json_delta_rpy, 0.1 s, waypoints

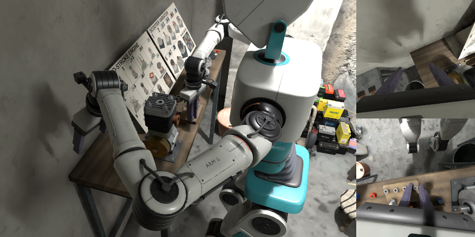R 341 -119 30, 0 -1 -100, 21 98 -1, 23. L 508 318 230, 42 -7 -91, -18 -98 0, 93. Base. Camera 34 773 824, 29 -70 -65, -92 -39 0

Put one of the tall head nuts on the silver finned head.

{"right": {"position": {"x": 0.0, "y": 0.2, "z": -1.2}, "rotation": {"roll": 0.5, "pitch": -0.3, "yaw": -0.1}, "grip": 0.00}, "left": {"position": {"x": -0.3, "y": -0.4, "z": -0.2}, "rotation": {"roll": 0.1, "pitch": 0.0, "yaw": 0.2}}, "base": {"forward": 0.0, "left": 0.0, "turn_left": -0.1}}
